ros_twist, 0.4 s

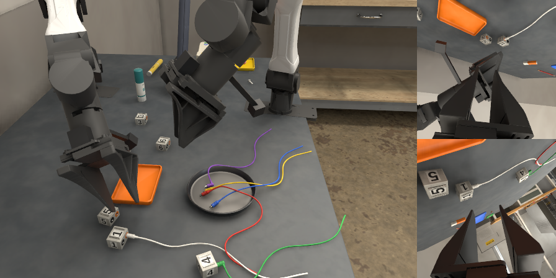R 548 54 71, 59 49 -64, -36 87 33, 40. L 463 136 152, 35 -61 -71, 86 51 -1, 25. Camera 897 274 464, -80 -17 -57, -21 98 -1

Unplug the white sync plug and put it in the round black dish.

right_twist: {linear: {x: 0.043, y: 0.002, z: 0.000}, angular: {x: -0.37, y: -0.13, z: -0.39}}
right_gripper: {position: 0.048}
left_twist: {linear: {x: -0.027, y: 0.011, z: -0.015}, angular: {x: 0.01, y: 0.05, z: -0.04}}
left_gripper: {position: 0.025}
